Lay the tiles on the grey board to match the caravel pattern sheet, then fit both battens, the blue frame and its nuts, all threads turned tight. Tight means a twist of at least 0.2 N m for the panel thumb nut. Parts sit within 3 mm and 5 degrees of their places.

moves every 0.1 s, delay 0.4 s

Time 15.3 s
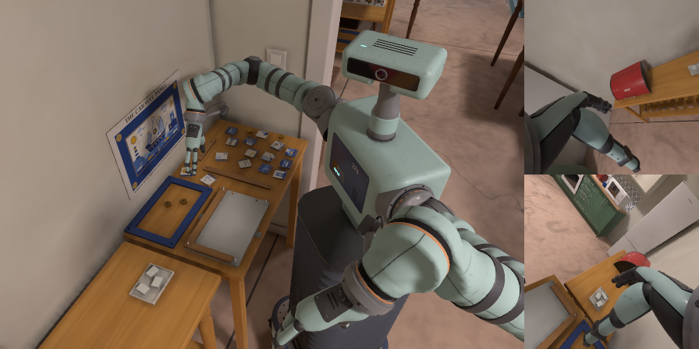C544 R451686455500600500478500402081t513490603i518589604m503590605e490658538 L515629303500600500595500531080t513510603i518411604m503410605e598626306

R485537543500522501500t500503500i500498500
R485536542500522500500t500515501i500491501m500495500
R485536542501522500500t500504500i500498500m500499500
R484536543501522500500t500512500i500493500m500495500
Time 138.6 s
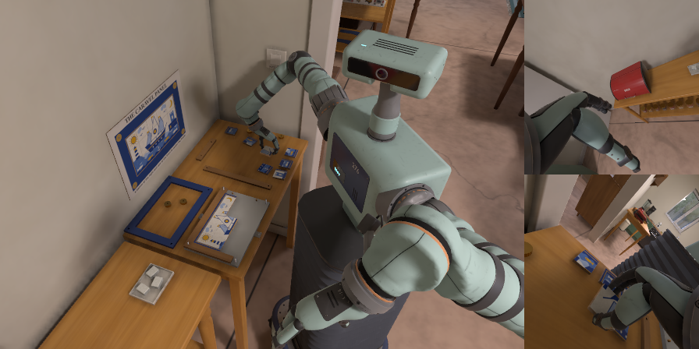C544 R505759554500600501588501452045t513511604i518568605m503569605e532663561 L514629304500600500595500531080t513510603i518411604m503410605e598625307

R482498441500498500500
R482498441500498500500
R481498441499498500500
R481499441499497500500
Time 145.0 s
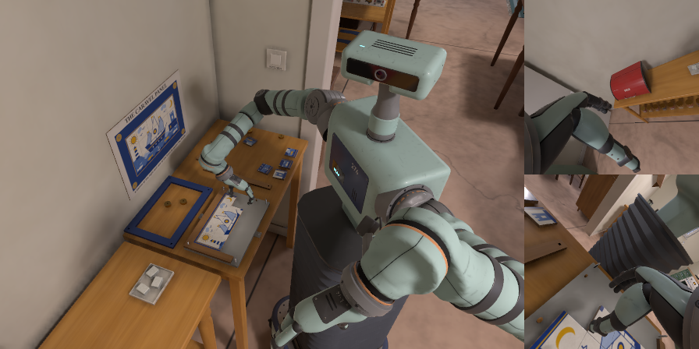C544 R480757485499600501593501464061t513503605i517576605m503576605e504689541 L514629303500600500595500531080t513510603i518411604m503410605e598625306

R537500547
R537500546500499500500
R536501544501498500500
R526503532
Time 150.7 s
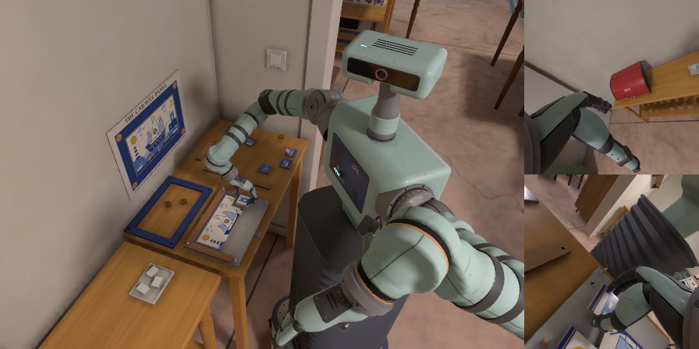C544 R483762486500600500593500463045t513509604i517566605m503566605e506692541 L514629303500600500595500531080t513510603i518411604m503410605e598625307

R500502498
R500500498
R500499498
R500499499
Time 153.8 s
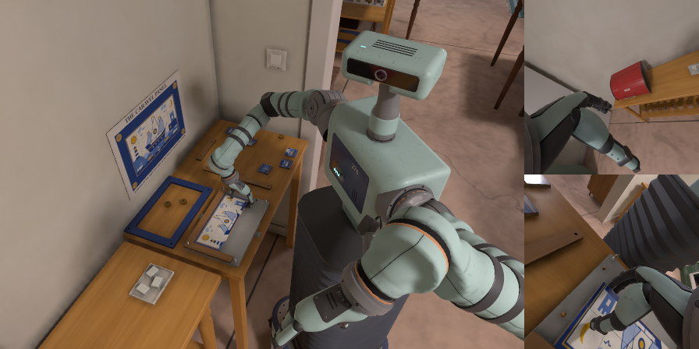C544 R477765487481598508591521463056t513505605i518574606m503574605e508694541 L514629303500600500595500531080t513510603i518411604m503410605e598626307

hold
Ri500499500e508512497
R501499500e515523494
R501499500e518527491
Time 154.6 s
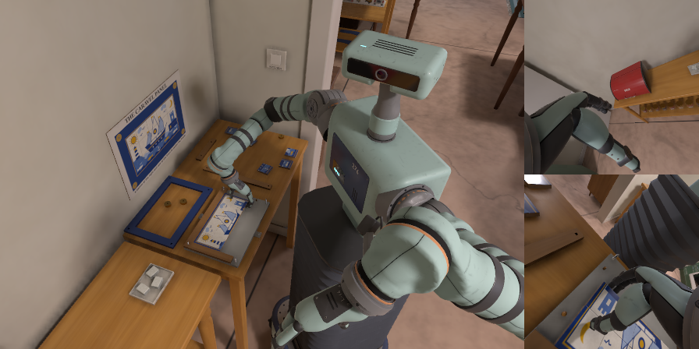C544 R477765487481598508591521463056t513505605i518574605m504574605e511699540 L514629303500600500595500531080t513510603i518411604m503410605e598625307

hold
R503499500t500498500i500501500m500501500
R505498499i500502500m500502500
R503490500498500494500
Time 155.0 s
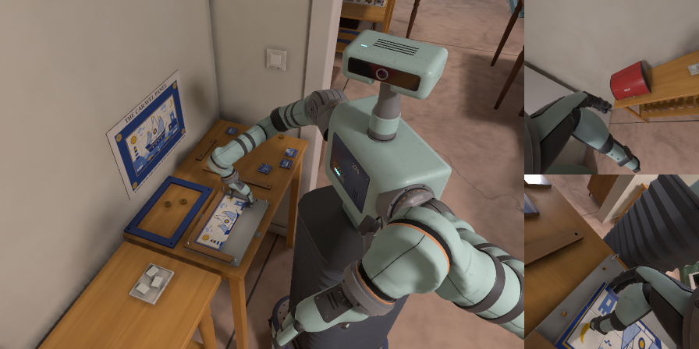C544 R477765487481598507591520463055t513505605i518573605m504573605e516707537 L514629303500600500595500531080t513510603i518411604m503410605e598625307

R501481502495501489500
R498480506495504489500t500499500
R497484511496508490500
R497489523497517493500
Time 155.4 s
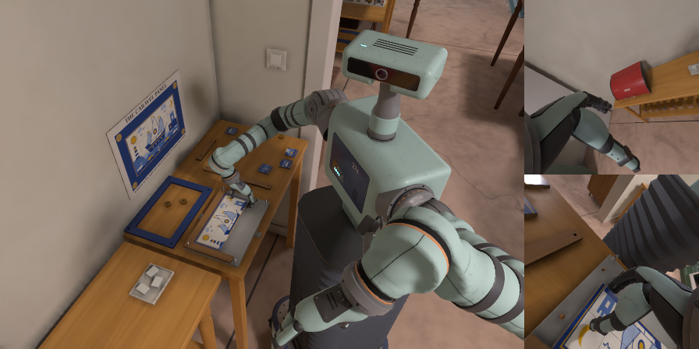C544 R478765487482598507591519463058t513504605i518575605m503575605e517707537 L514629303500600500595500531080t513510603i518411604m503410605e598625306

R496493535498526497500e522492519
R495497541499530499500
R495499542499531500500
R495499541500532500500
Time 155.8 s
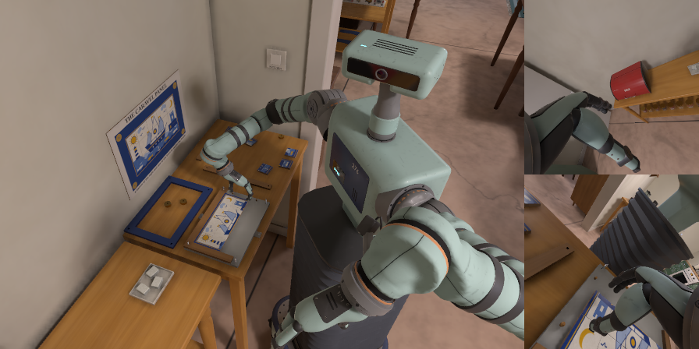C544 R477757490498600501589503454060t513503605i518575605m503575605e512701540 L514629303500600500595500531080t513510603i518411604m503410605e598625306

R495499541501532500500
R494499541501531501500
R494499541500531501500
R495499540500531500500
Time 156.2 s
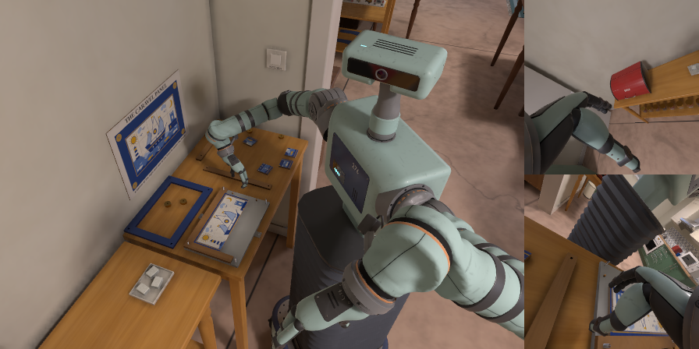C544 R475756508500600499559500419060t513503605i518575605m503575605e523697548 L514629304500600500595500531080t513510603i518411604m503410605e598625306

R495499540500532500500e522500504
R495499541501532501500
R495499540501531501500
R495499540500531500500
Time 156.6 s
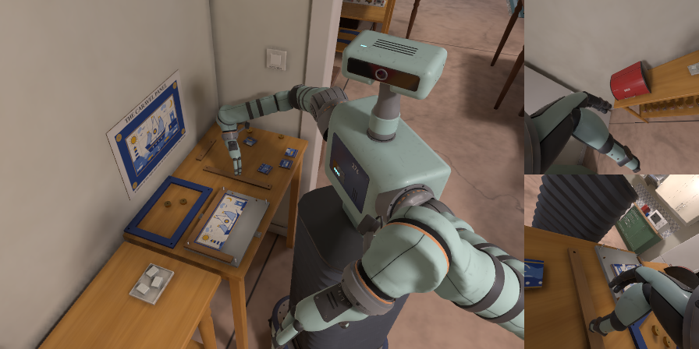C544 R472756526500600500514500401060t513503605i518575605m503575605e534694553 L514629304500600500595500531080t513510603i518411604m503410605e598625307

R495499540500532500500
R494499540501532500500
R494499540501532500500
R495499540501531500500
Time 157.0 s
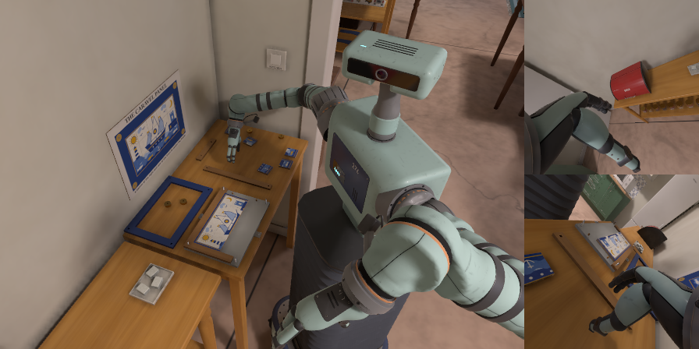C544 R470756544500600500466500406060t513503605i518575605m503575605e543694554 L514629304500600500595500531080t513510603i518411604m503410605e598625307

R494499539501531501500
R494499539501532501500
R494500540500532500500
R494500540500532500500
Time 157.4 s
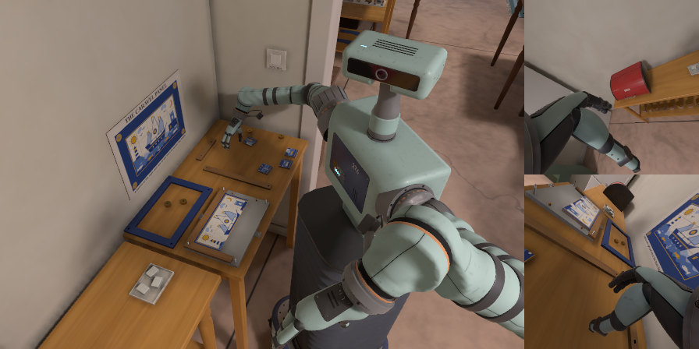C544 R468756563500600500426500433060t513503605i518575605m504575605e547693555 L514629304500600500595500531080t513510603i518411604m503410605e598625307

R494499540501532500500
R493500539501532500500
R493502537501530500500
R495503529502523500500
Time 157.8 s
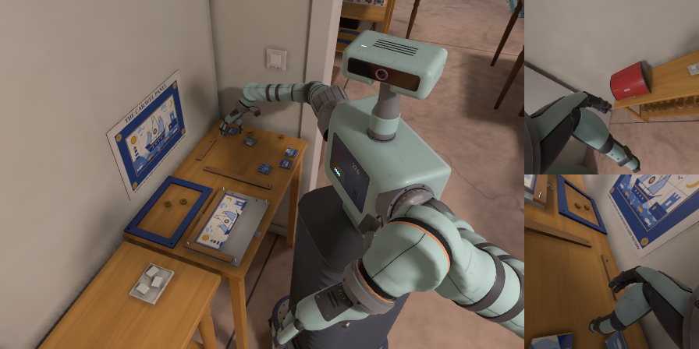C544 R465756581500600499403500475060t513503605i518575605m504575605e548692556 L515629304500600500595500531080t513510603i518411604m503410605e598625307

R497505518501515500500
R498508508501508500500
R499510502
R499506499
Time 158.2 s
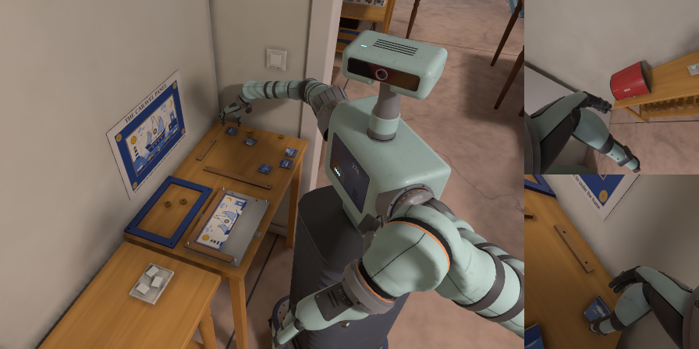C544 R463757598500600499402500521060t513503605i518575605m504575605e543689556 L514629304500600500595500531080t513510603i518411604m503410605e598625307

R500501499
hold
hold
hold
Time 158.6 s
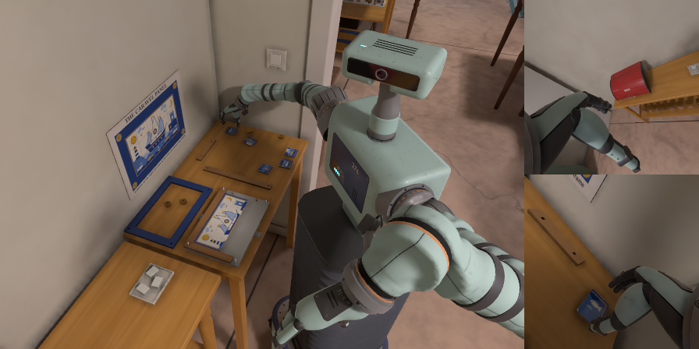C544 R462761602500600500405500531060t513503605i518575605m504575605e539691555 L514629304500600500595500531080t513510603i518411604m503410605e598625307

hold
R500498498
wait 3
R500505500
R500512499500501500500
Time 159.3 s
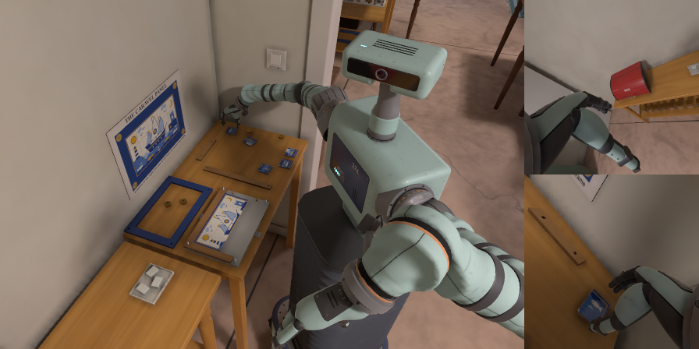C544 R462761601500600500405500531060t513503605i518575605m504575605e539691555 L514629304500600500595500531080t513510603i518411604m503410605e598625307

R499515499
R499514499
R500511499
R501507500
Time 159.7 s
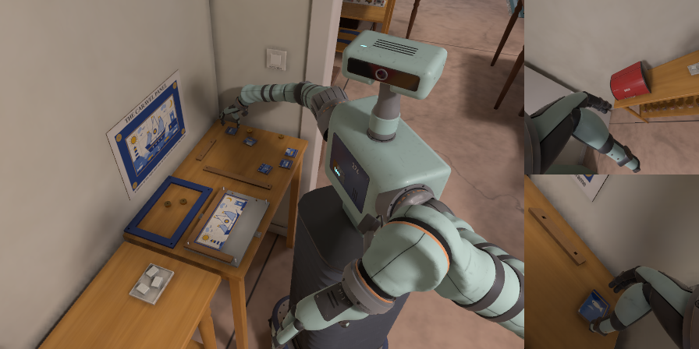C544 R462762601500600500405500531060t513503605i518575605m504575605e538692555 L515629304500600500595500531080t513510603i518411604m503410605e598625307

R501503500
hold
hold
hold
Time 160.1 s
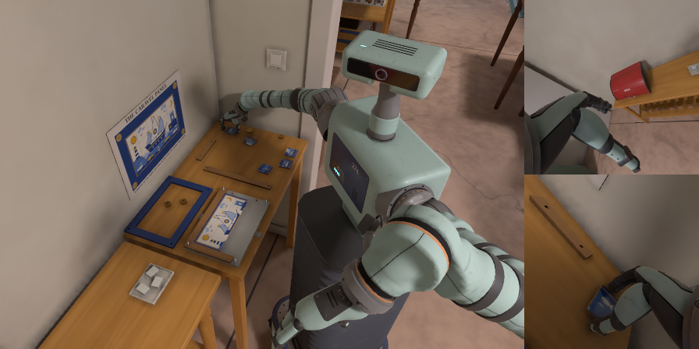C544 R462769601500600500405500532060t513503605i518575605m504575605e535696552 L514629304500600500595500531080t513510603i518411604m503410605e598625307

hold
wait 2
R501499501
hold
hold
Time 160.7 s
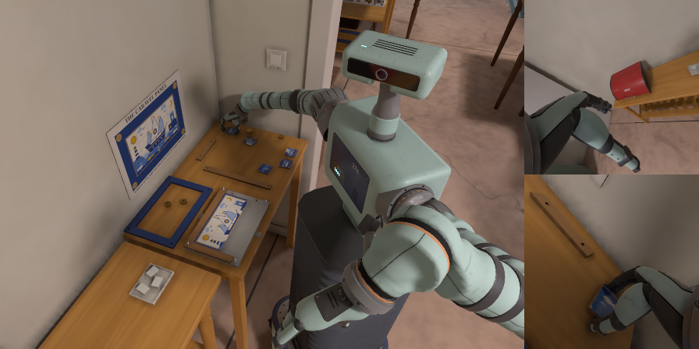C544 R462770601500600500405500532060t513503605i518575605m504576605e534697551 L514629304500600500595500531080t513510603i518411604m503410605e598625307

hold
Rt500504500i500495500m500495500
hold
Rt500504500i500495500m500495500
Rt500504500i500495500m500495500
Rt500504500i500495500m500495500
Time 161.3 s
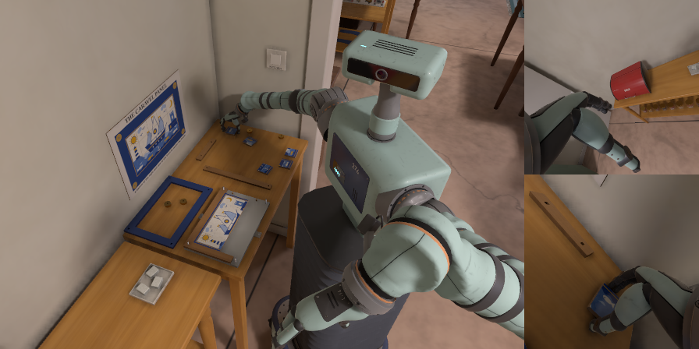C544 R462770601500600500405500532060t513503605i518575605m504576605e534697551 L514629304500600500595500531080t513510603i518411604m503410605e598625307

Rt500504500i500495500m500495500
Rt499500500i500499500m499500500
Rt500508500i500495500m500499500
Rt501516498i500491499m500496499
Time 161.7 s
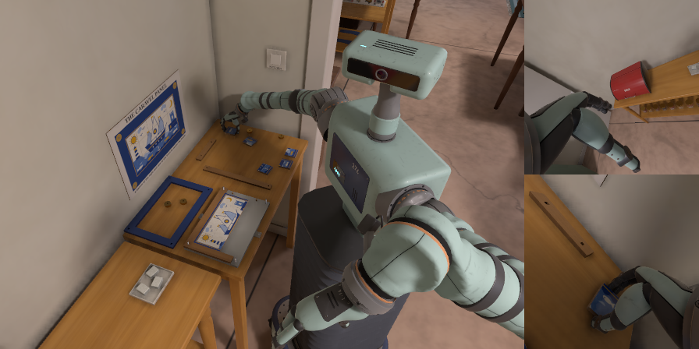C544 R462770601500600500405500532049t513508605i518569605m504570605e534697551 L514629304500600500595500531080t513510603i518411604m503410605e598625307

Rt501522497i499487498m500493499
R500492500t501520497i499487498
R500480500t501521496i499485497m500491498
R501472498500499500500
R502470493500496500500
R502476482499490500500
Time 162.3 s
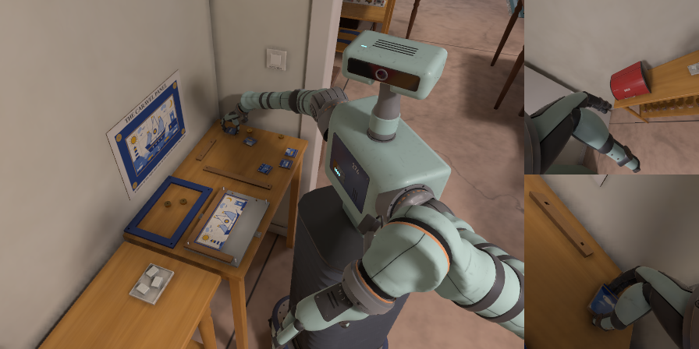C544 R462770601500600500405500532045t513510605i518568605m503568605e534697551 L514629304500600500595500531080t513510603i518411604m503410605e598625307

R503484468499483500500e520489506
R504491457500477501500e521494504
R505496448500472500500
R505498443499470500500
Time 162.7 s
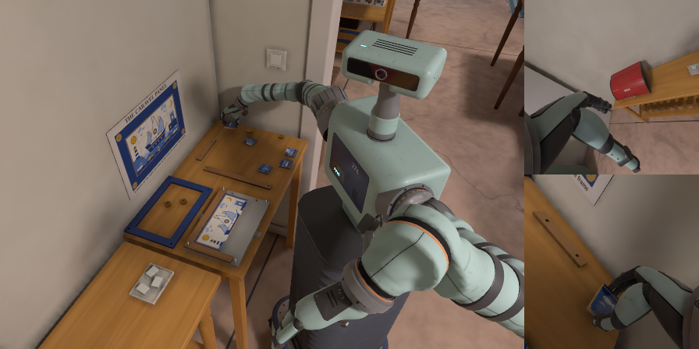C544 R462760600500600501404500529045t513510605i517567605m503567605e540691556 L514629304500600500595500531080t513510603i518411604m503410605e598625307

R505498442498469500500
R505498442499468500500
R506499442499468500500
R505498442499469500500
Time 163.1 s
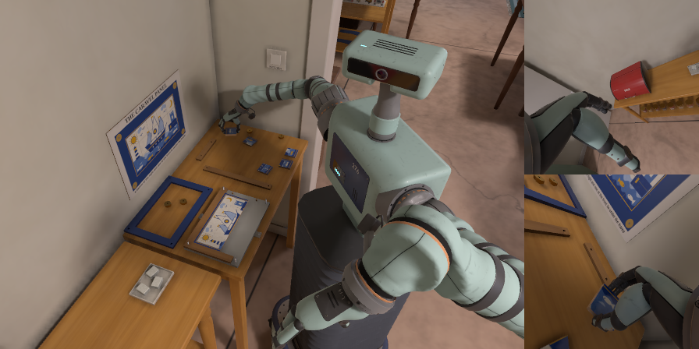C544 R464756579500600501400500492045t513510604i517567605m503567605e549687557 L515629304500600500595500531080t513510603i518411604m503410605e598625307

R505498442499469500500
R505498442499469500500
R505498442499468500500
R505498442499468500500
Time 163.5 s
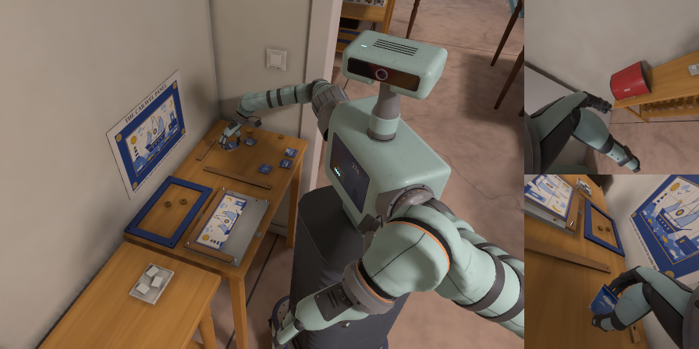C544 R466756554500600501415500447045t513510604i517567605m503567605e552690556 L514629304500600500595500531080t513510603i518411604m503410605e598625307

R505498442499469500500
R505498442499469499500
R505498443499469499500
R504498443499469500500
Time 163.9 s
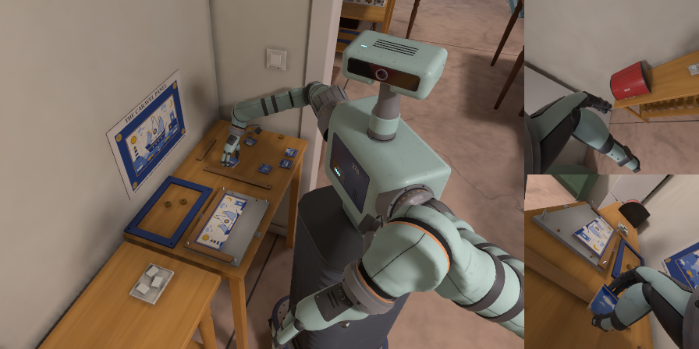C544 R468756529499600501448500415045t513510604i517567605m503567605e548692555 L514629304500600500595500531080t513510603i518411604m503410605e598625307

R504498442499468500500
R505497442499469500500
R505497442499469500500
R505498442499469500500
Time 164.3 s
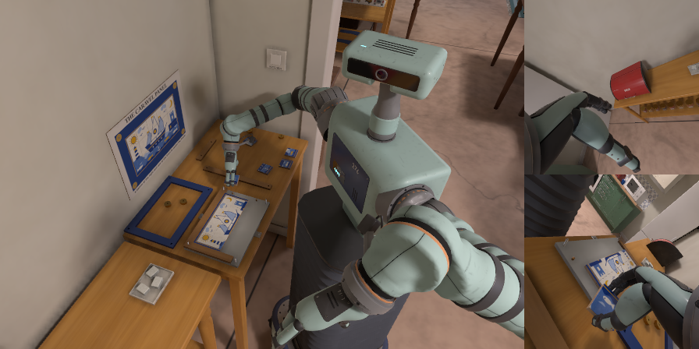C544 R470757504500600501491501400045t513510604i517567605m503567605e537695553 L514629304500600500595500531080t513510603i518411604m503410605e598625307

R505497442499469500500e459517461
R505497443499469500500
R506497443500469500500
R506498444500470501500
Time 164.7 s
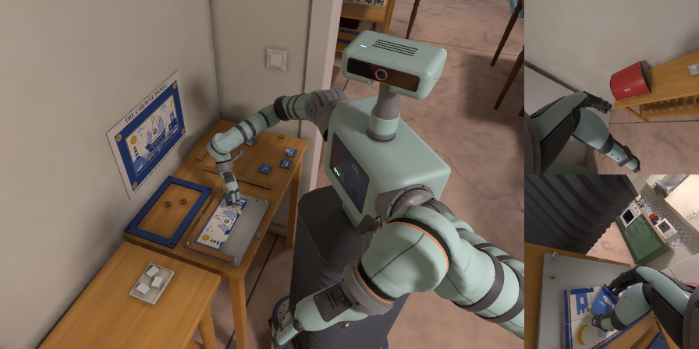C544 R472757479500600500538500407045t513510604i517567605m503567605e520700544 L514629304500600500595500531080t513510603i518411604m503410605e598625307

R506499445499471501500
R505500455499476500500
R504501472500484500500
R502503487500492500500
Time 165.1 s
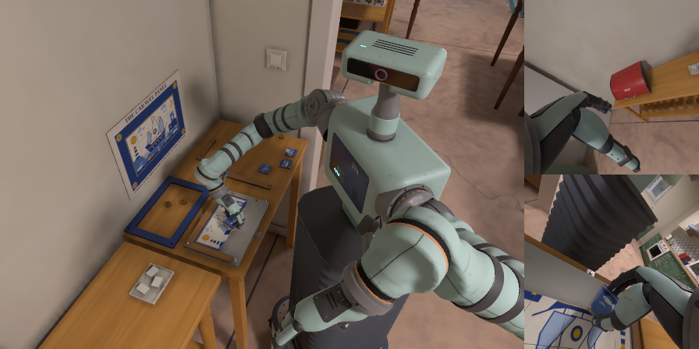C544 R474756453500600500576500435045t513510604i517567605m503567605e501706525 L514629303500600500595500531080t513510603i518411604m503410605e598625307

R501505496
R501505500
hold
hold
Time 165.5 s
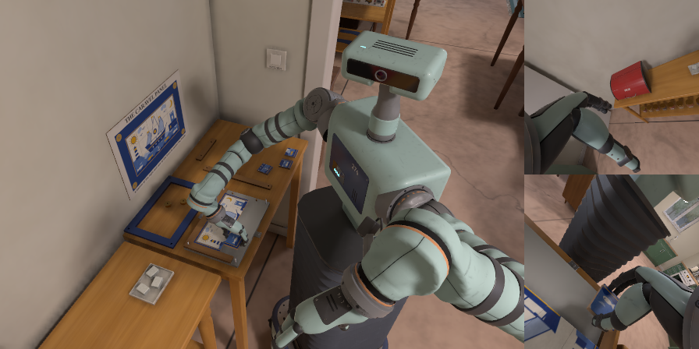C544 R475758436500600500592500462045t513510604i517567605m503567605e490707505 L514629303500600500595500531080t513510603i518411604m503410605e598626307

hold
R501505501500499501500
R502512500500498501500
R502513500t500522496i500486498e506509493
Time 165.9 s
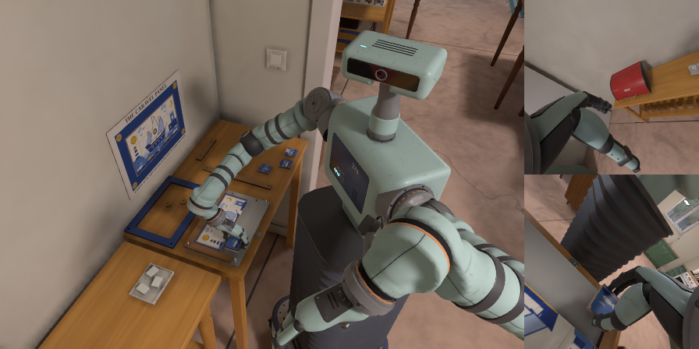C544 R475760436500600500593500463045t513510604i517567605m503567605e490708503 L514629303500600500595500531080t513510603i518411604m503410605e598626306

R501512501499499500500
R500508501
R500505500
R500502498
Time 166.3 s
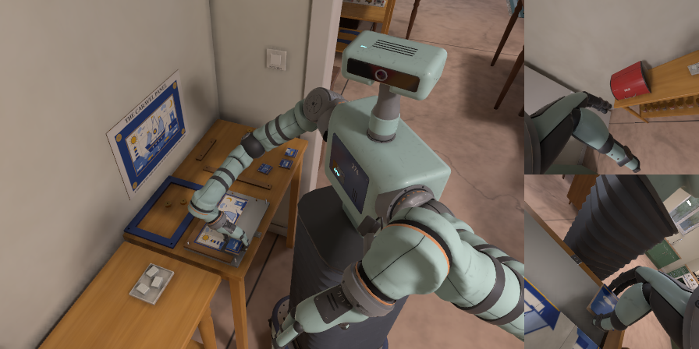C544 R476763436500600500593501464045t513510604i517567605m503567605e491710502 L514629303500600500595500531080t513510603i518411604m503410605e598626306

R500499498
R500499499
hold
hold
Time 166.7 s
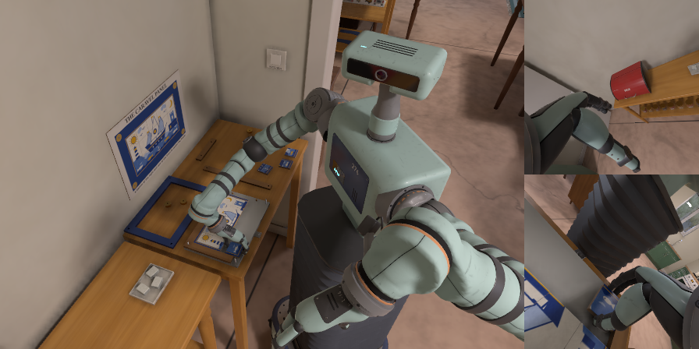C544 R476767435500600500594500465045t512510604i518567605m503567605e493712500 L514629303500600500595500531080t513510603i518411604m503410605e598626306

Rt500511499i500493500m500496500
Rt499500500i500499500m500499500
Rt500499500i500501500m500501500
Rt500499500i500502500m500502500
Rt500499500i500502500m500503500
Rt499498500i500503500m500503500
Rt499496500i500505500m500504500
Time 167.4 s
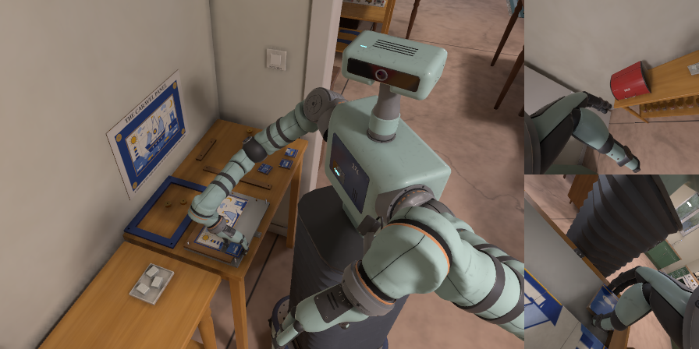C544 R475767435500600500594500465046t513509605i518567605m503568605e492712499 L514629303500600500595500531080t513510603i518411604m503410605e598625307

hold
Rt500498500
Rt501500500
R501498501501500503500t500501500
R502495501503500508500
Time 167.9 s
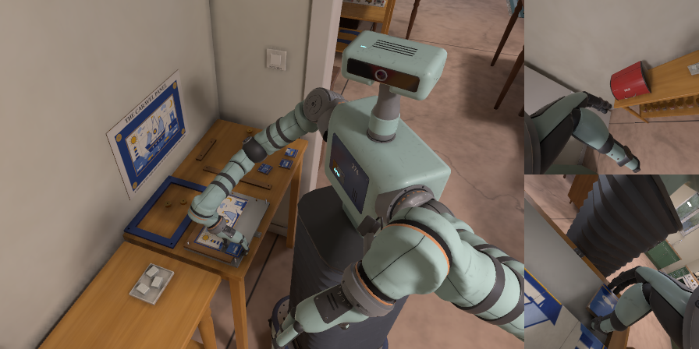C544 R475767434500600500594500465055t512505605i518572605m503572605e492712499 L514629303500600500595500531080t513510603i518411604m503410605e598626306

R502494501505500512500t500501500
R501495501505500513500t500501500
R497496502504500510500
R491497505
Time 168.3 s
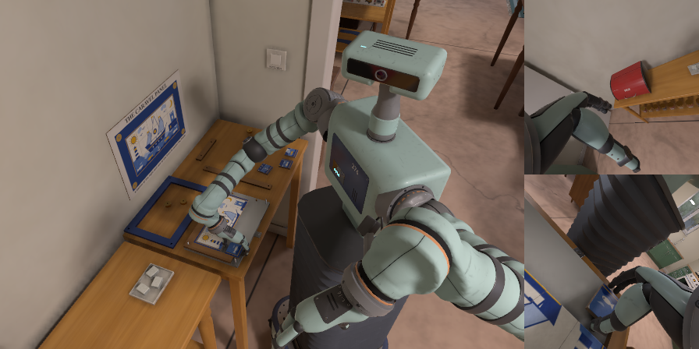C544 R475767434496600501593504465057t513504605i518573605m503573605e492712499 L514629303500600500595500531080t513510603i518411604m503410605e598626306

R487498506i500499500
R489499505
R493499503
hold
